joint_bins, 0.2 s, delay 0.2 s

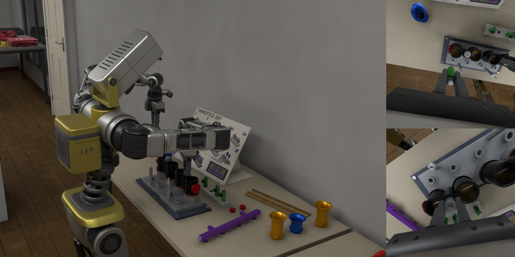R joints 85 11 -98 93 -95 81 -79, 401 19 147, 0 0 -100, 31 95 0, 25. L joints 118 62 -110 117 -76 89 48, 381 261 287, 0 0 -100, -8 -100 0, 17. Torso joints 473. Base. Camera -533 -1413 931, 53 79 -33, 83 -55 2

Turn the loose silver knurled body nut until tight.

125 127 131 127 127 131 214 0 128 128 128 128 128 128 128 0 128 128 128 128
